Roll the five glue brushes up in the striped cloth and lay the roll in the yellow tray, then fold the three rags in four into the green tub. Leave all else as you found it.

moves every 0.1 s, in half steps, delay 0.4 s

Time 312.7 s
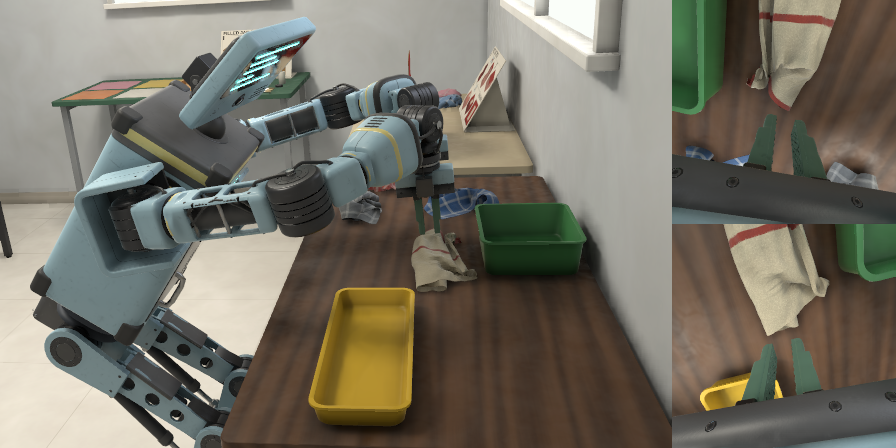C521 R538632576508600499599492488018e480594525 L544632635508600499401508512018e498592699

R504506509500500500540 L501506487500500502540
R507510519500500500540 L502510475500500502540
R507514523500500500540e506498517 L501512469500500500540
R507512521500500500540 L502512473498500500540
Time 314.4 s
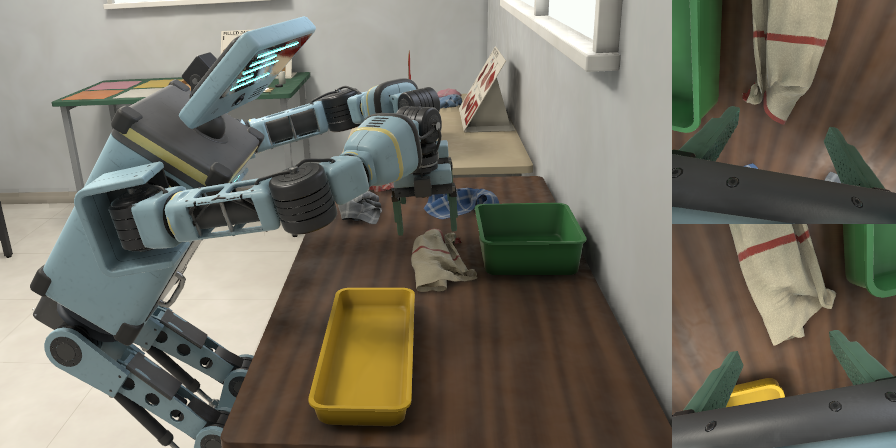C521 R538634581507600499599493489093e481594528 L543635628506600499401506512093e499593694

R504540516500500500493 L493538481500498500495
R503540514 L496540482
R500542510 L497542486500500500500
R499544506 L498542492
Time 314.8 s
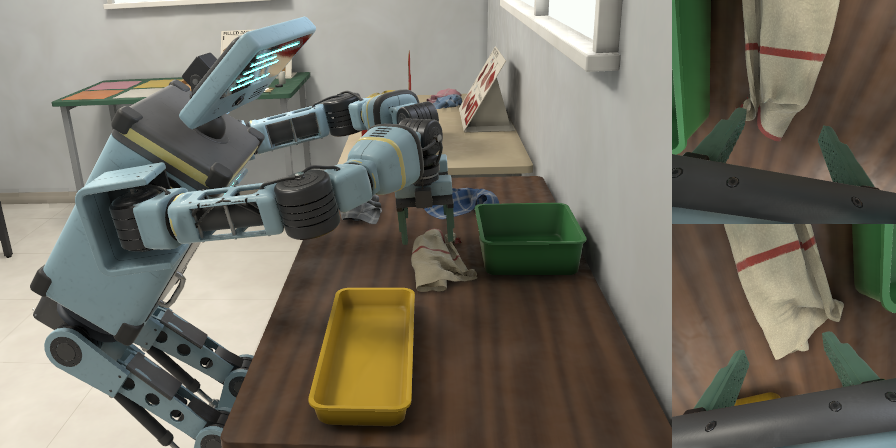C521 R539642585506600499599494488081e482598530 L542642624507600499401507512079e500595692

R501544504 L499542496
R500542502e500514498 L500542498
R500534500 L500534500
R500524498 L500524500
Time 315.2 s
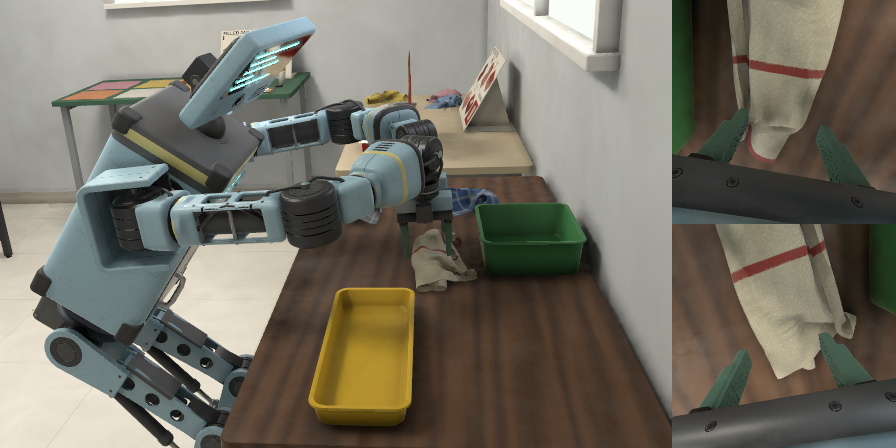C521 R540651587506600499599493488074e484603532 L541651620507600499401507511074e501600689

R500514500 L500512500
hold
hold
hold
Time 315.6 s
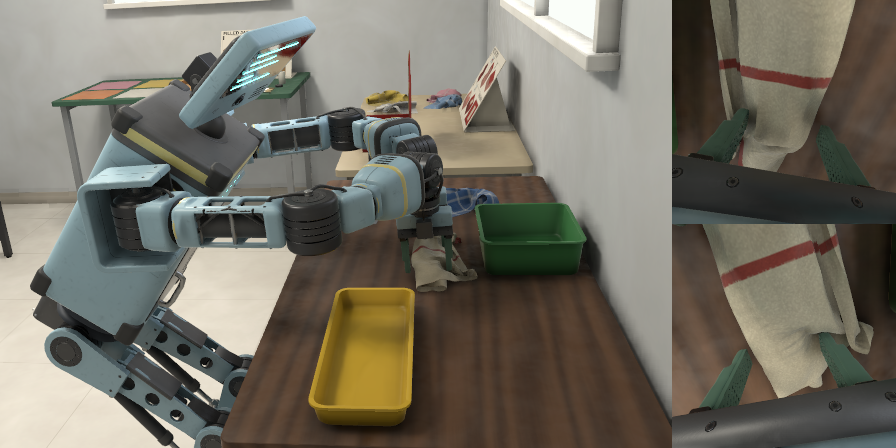C521 R540659588506600499599493488074e484606531 L541659620507600499401507511074e501604689

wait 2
R500502500 L500502500
hold
R500504500 L500504500
R500504500 L500504500
R500506500 L500504500
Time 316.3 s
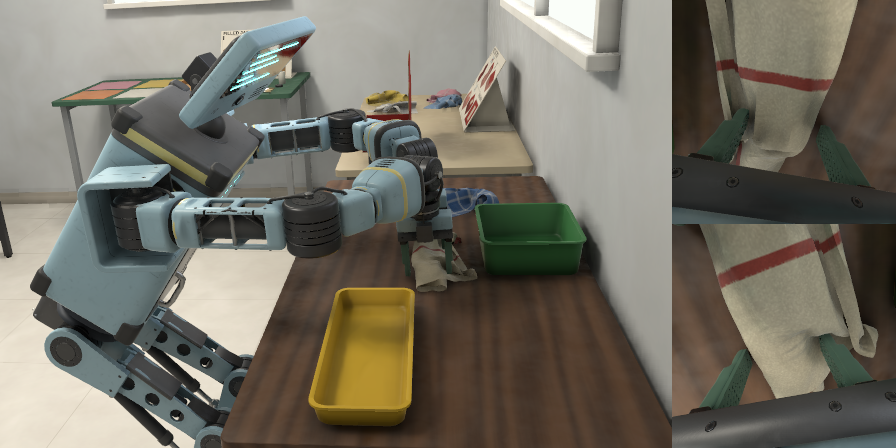C521 R540660588507600499599493488074e484607531 L541660620507600499401507511074e501605689

L500504500
R500502500
hold
hold
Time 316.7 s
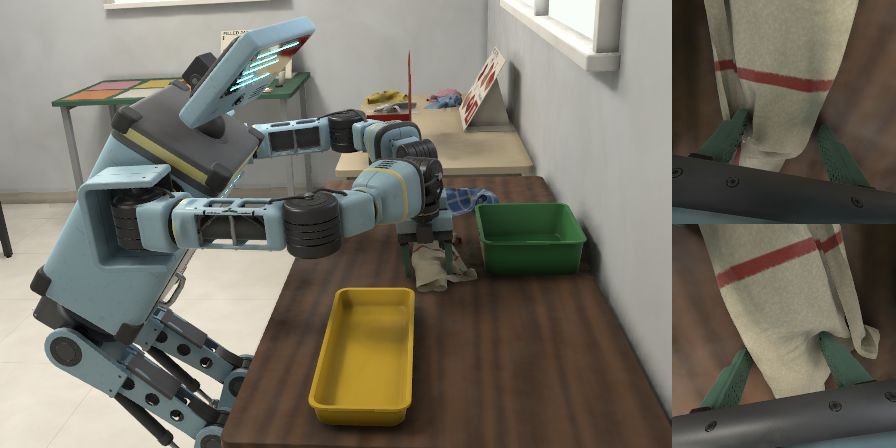C521 R540661588507600499599493488074e484608531 L541660620507600499401507511074e502606689

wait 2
R500502500500500500492 L500502500500500500492
L500504500
R500502500500500500492 L500504500500500500492
hold
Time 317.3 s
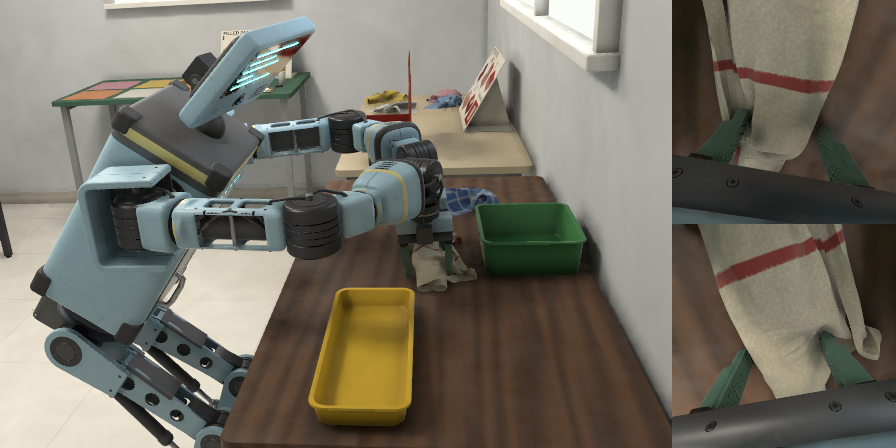C521 R540661588507600499599493488074e484608531 L541661620507600499401507511074e501606689

R500502500500500500492 L500502502500500500492
hold
R500500500500500500492 L500502500500500500492
hold
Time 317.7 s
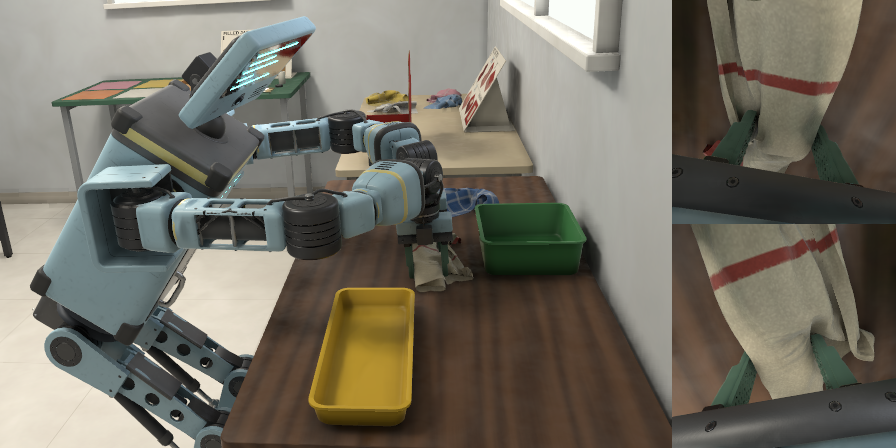C521 R540661588507600499599493488058e484608531 L541661620507600499401507511059e502606689

L498504499500500502492
R500504500500502500492
hold
R502504500500500502492
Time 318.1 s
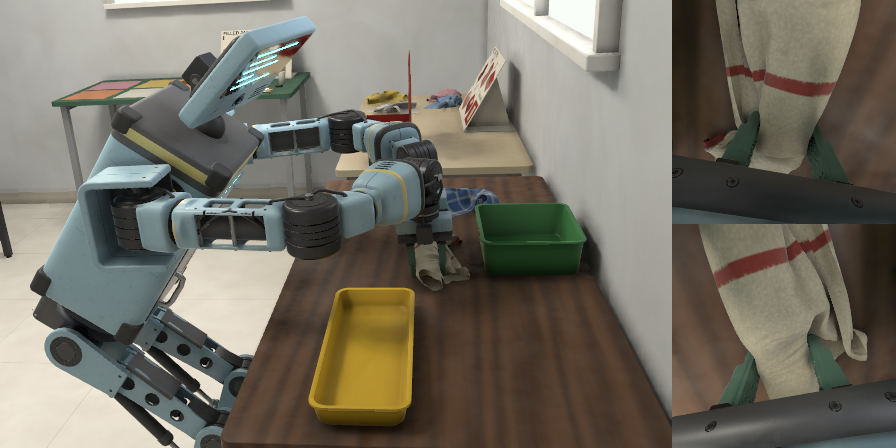C521 R540661588507600499599493488049e484608531 L541661620507600499401508511047e502606690

L498504499500500500492
hold
R500504500500502500500
hold
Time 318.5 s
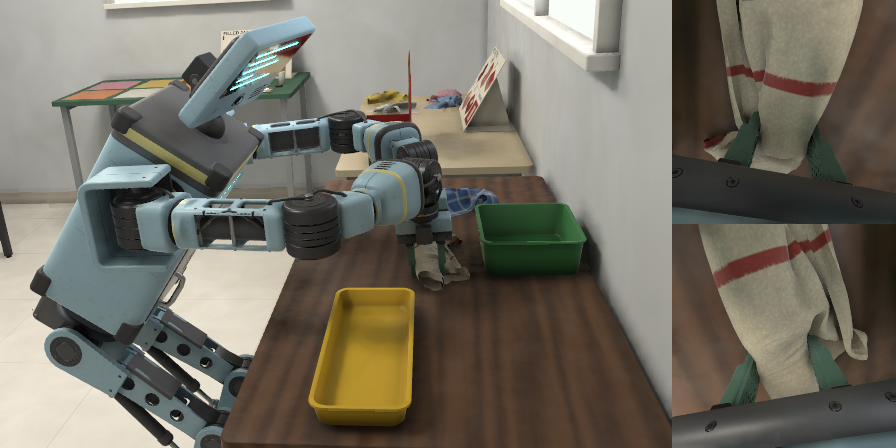C521 R539661588507600499599493488048e484608531 L541661620507600499401507511045e502606690

hold
hold
hold
hold
